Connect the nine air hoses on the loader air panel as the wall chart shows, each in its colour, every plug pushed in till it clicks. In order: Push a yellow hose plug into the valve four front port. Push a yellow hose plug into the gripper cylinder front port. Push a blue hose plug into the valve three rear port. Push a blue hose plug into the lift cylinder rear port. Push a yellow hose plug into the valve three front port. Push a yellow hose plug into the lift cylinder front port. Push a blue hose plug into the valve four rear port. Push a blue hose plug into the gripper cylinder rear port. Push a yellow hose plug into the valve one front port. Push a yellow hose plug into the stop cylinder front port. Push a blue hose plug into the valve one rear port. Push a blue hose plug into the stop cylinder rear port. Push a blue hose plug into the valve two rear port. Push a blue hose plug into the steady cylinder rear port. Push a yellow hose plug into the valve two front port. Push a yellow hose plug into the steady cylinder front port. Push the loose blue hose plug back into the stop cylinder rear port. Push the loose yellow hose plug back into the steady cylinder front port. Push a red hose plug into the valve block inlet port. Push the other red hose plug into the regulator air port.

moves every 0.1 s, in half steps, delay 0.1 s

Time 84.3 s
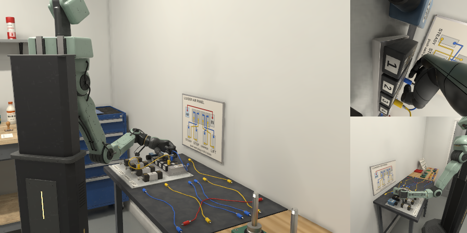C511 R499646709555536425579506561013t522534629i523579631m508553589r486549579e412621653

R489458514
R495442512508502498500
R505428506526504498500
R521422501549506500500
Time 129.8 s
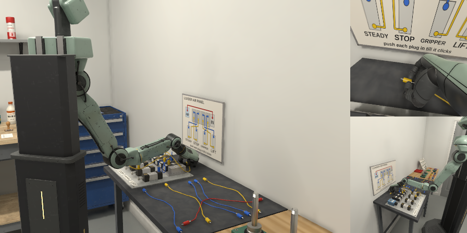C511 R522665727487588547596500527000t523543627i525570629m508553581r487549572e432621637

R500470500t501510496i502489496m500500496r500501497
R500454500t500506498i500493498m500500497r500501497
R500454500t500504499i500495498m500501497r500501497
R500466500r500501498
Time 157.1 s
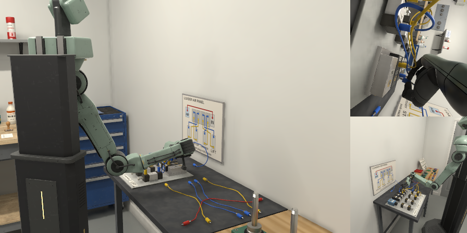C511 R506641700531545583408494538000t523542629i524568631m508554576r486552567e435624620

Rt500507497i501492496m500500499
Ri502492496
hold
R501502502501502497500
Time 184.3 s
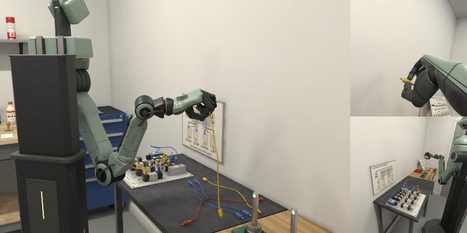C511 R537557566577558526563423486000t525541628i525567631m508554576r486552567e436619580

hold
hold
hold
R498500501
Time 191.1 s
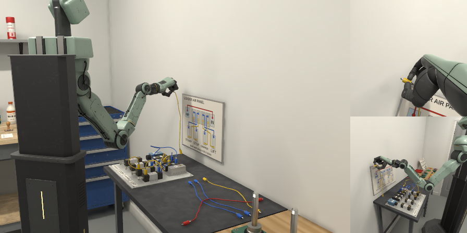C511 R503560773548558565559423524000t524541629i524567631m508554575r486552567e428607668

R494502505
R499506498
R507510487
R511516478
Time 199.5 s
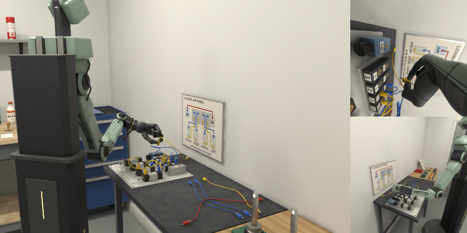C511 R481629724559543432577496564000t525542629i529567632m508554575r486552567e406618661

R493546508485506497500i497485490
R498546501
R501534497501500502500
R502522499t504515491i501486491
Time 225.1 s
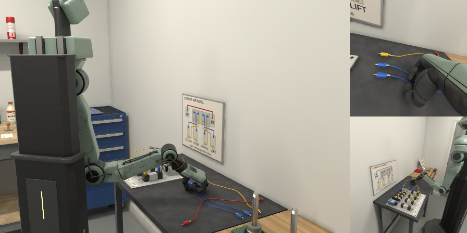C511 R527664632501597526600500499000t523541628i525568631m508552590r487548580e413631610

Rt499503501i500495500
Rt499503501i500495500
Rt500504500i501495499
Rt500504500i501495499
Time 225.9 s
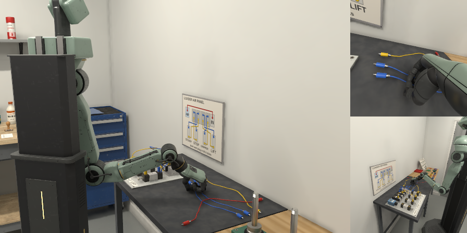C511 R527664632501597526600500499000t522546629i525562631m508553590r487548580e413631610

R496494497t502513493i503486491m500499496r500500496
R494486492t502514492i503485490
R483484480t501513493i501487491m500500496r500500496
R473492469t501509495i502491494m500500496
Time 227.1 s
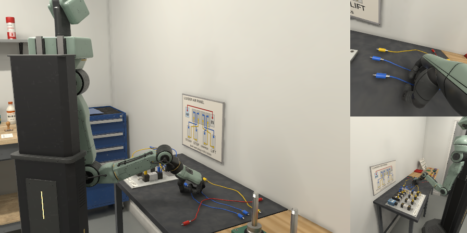C511 R522664626500597526600500499011t522535629i524577630m508552587r487548579e408632609

hold
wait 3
R500496500
R499488503
R499474512504496500500
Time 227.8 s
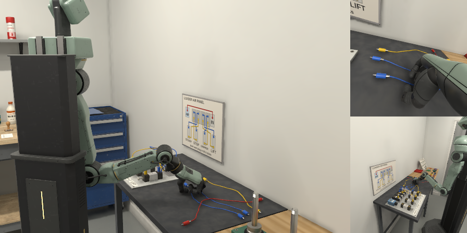C511 R522663626500597526600500499013t523534629i523579631m508553589r487549579e408632609

R499462525512488501500
R499462546521480503500
R500466561529472503500
R499474555527474504500
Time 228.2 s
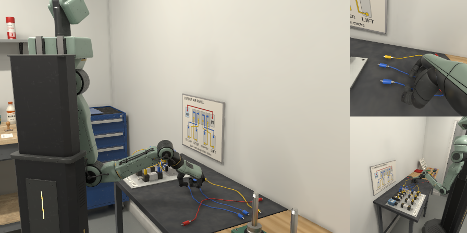C511 R521655634496593537599500510013t523534629i523579631m508553589r487549579e413631609

R498482539520480503500
R497490521512490501500
hold
hold
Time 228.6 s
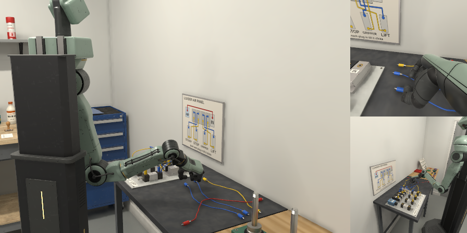C511 R521652642490588547598500522013t523534629i523579631m508553589r487549579e416630609

hold
R498508501500496500500
R496516502500490500500
R495524503500484500500
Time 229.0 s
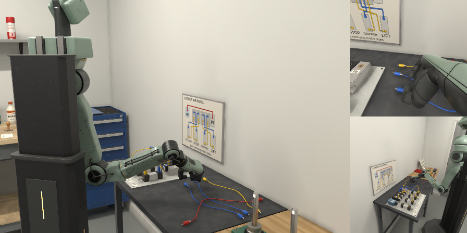C511 R520653642489588547597500524013t523534629i523579631m508553589r487549579e416630608

R495530503500482500500
R494528501500486500500
R496518500500490500500
R498508501500494500500
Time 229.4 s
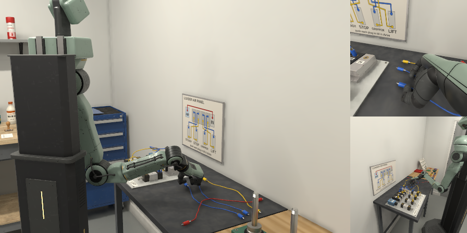C511 R519659643483588545593499536013t523534629i523579631m508553589r487549579e418630608

R498502501
hold
hold
R497510508
R493522517500498500500t500502500i500498500
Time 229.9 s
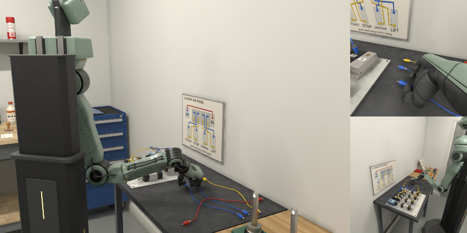C511 R519660643483588545593499537013t523534629i523579631m508553589r487549579e418630608

R492526515t500502499i500498499
R496522509t500506498i501495498m500500498r500500498
R497512504t499502500i500497500m500500501r500500501
Rt499502501i500496501m500500501r500500501
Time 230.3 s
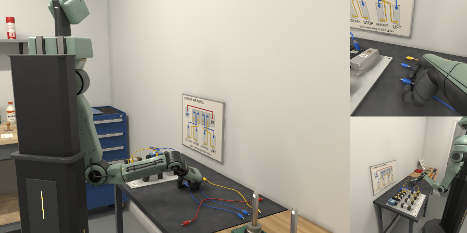C511 R517664646482587545592500538009t523536628i524577630m508553589r487549579e417630609

R501504502t499501501i500496501
Rt499501501i500495501
Rt499502500i500495500
Rt499502500i500495500
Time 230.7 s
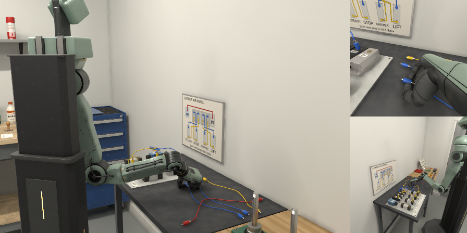C511 R517664646482588545593499538004t523539628i524571631m508553590r487549580e417630609

Rt499500501i500499500
Rt500504498i501495497m500500498r500500498
Rt500509496i502491495m500499496r500500496
R500502500t501513493i503487492
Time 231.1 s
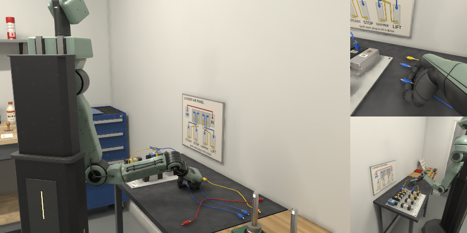C511 R517664646482588545593499538002t523540628i524569631m508553589r487549580e416630609

R500492500t501512494m500500496r500500496
R500474500t501514495i502487494m500500496r500500497
R499446498504500494500t500510497i500491496m500500496r500500497
R499424494507502487500t500506498i499495498m500500496r500501497
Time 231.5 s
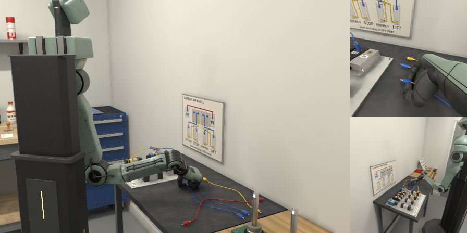C511 R517660646483588545593499538000t523541628i526567630m508552583r487549574e416630609

R497406490509502482500t501506497i500494497m500500496r500501497
R498394487511502478500t502508496i501493496m500500496r500501497
R499390485512502476500t502510495i502491495m500500497r500501497
R498388483513500473500t502511495i502490495m500501497r500501497
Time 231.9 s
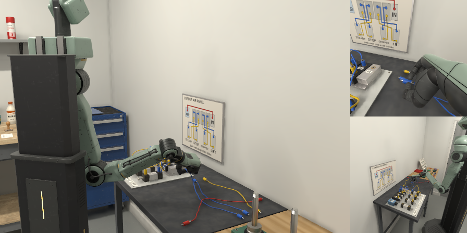C511 R518638644497586552592482535000t522541628i525568630m508552578r487550570e414631607

R497388481513500473500t502512494i502489494
R498388479511500474500t502514493i502488493m500502499r500501498
R498388474509500473500t503514493
R498390470509500473500t503515493i503487493
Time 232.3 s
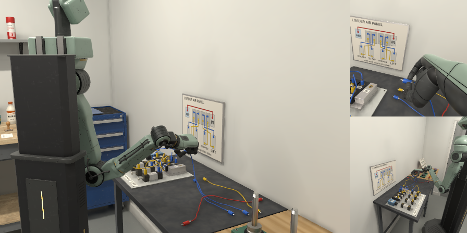C511 R518613639515580558586460532000t522541628i525567630m508554576r487551567e417630605

R497394468509500473500
R496398466507500474500
R497404468506498477500
R499412471505496479500
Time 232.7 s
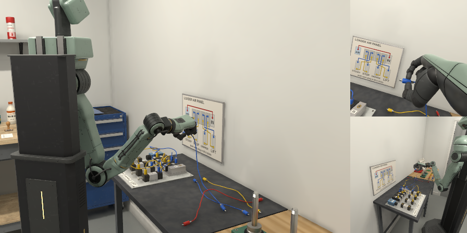C511 R517592633529573562577444530000t522541629i530567630m508554576r486552567e421629602

R501422479506494481500
R500430487505492484500t504514493i497488494m500500499
R499434494505490484500t504515492i497487493
R502436499506490486500t504511494i497491495
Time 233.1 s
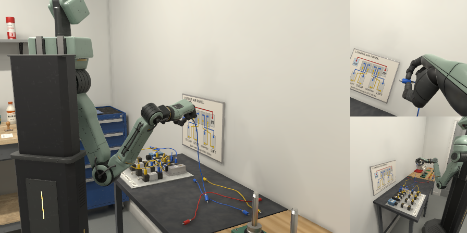C511 R518571628537565566565431531000t522541629i529567630m508554576r486552567e432625595

R503442501505488488500t503509495i497493496
R500450500504488491500t503508496i497494497
R500464500504492494500
R500476500502496495500i500495498
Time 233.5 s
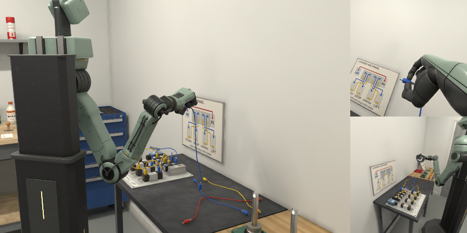C511 R518559628536559572556425534001t524541629i525567631m508554575r486552567e440620592

hold
hold
hold
hold
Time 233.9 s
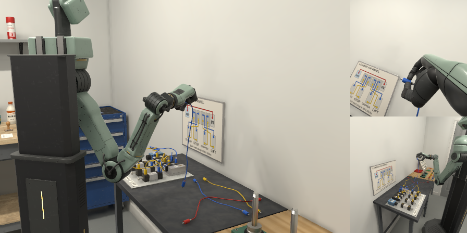C511 R518557628537558572555423534001t525541628i525568631m508554575r486552567e440620591

hold
hold
hold
hold
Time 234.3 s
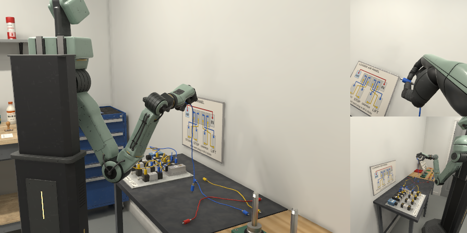C511 R518557628537558572555423534001t525541628i525568631m508554575r486552567e440620591

hold
hold
hold
hold
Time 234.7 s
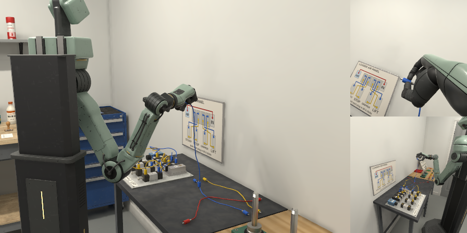C511 R518557628537558572555423534001t525541628i525568631m508554575r486552567e440620591

hold
Rt500507497i501494497
hold
hold
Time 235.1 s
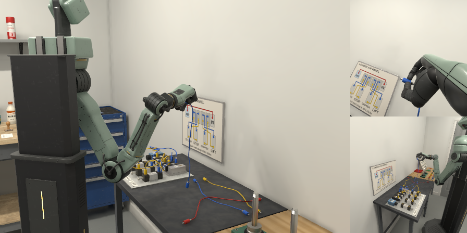C511 R518557628537558572555423534001t525541628i525568631m508554575r486552567e440620591

hold
hold
hold
hold
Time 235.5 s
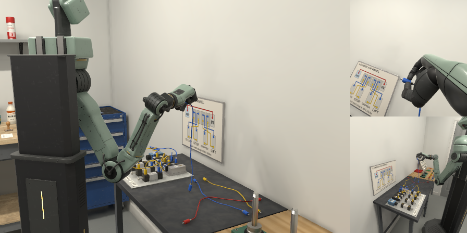C511 R518557628537558572555423534001t524541628i525568631m508554575r486552567e440620591

hold
hold
hold
hold
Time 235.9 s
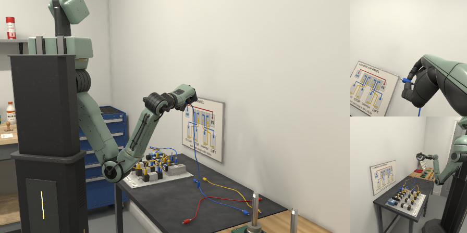C511 R518557628537558572555423534001t524541628i525568631m508554575r486552567e440620591

hold
hold
hold
hold
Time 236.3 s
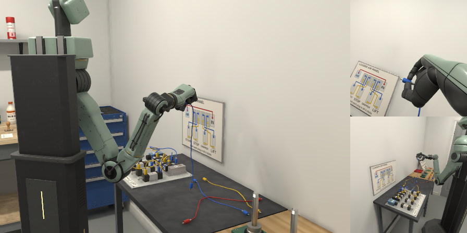C511 R518557628537558572555423534001t524541628i525568631m508554575r486552567e440620591

hold
hold
hold
hold
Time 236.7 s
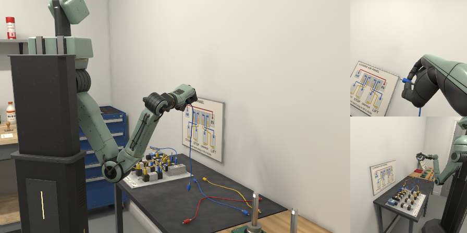C511 R518557628537558572555423534001t524541628i525568631m508554575r486552567e440620591

hold
hold
hold
hold
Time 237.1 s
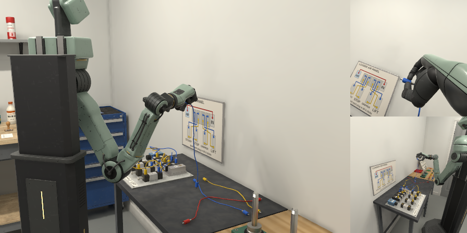C511 R518557628537558572555423534001t524541628i525568631m508554575r486552567e440620591

hold
hold
hold
hold
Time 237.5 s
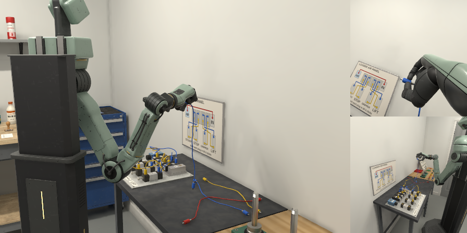C511 R518557628537558572555423534001t524541628i525568631m508554575r486552567e440620591

hold
hold
hold
Ri501493496
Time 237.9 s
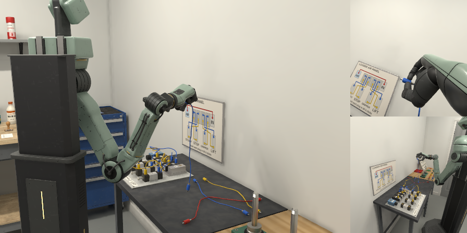C511 R518557628537558572555423534001t524541628i525568631m508554575r486552567e440620591

hold
hold
hold
hold
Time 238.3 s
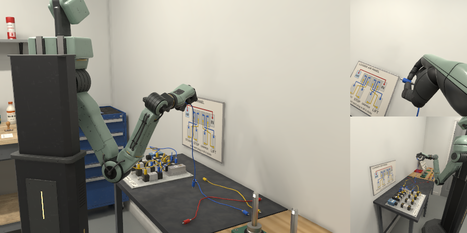C511 R518557628537558572555423534001t524541628i524568631m508554575r486552567e440620591

hold
hold
hold
hold
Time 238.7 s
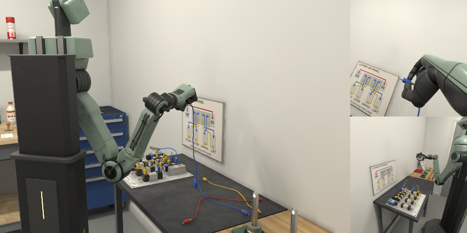C511 R518557628537558572555423534001t524541628i524568631m508554575r486552567e440620591

hold
R499498503
R502498508
R508500521
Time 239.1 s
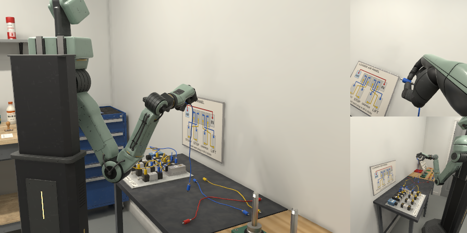C511 R518557629537558572555423534001t524541628i524568631m508554575r486552567e441620592

R515500533
R523500549500502500500
R531500561
R536500571500502500500t500507497
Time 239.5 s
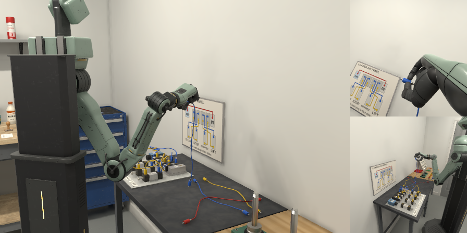C511 R522557638537558572555424534001t524541628i524568631m508554575r486552567e443620597

R540500578500504500500t500509496i502491495
R540500583t500510495i502490494
R533500587501504497500t501512495i502488494
R523500594501506497500t501513494i502487493
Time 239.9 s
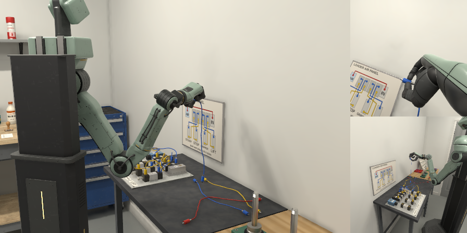C511 R531557655538559572556424533001t523541628i525567631m508554575r486552567e447618607

R516500602t502514493i503486492
R507500611500504500500t502515493
R502502618500506500500
R496502628501506497500
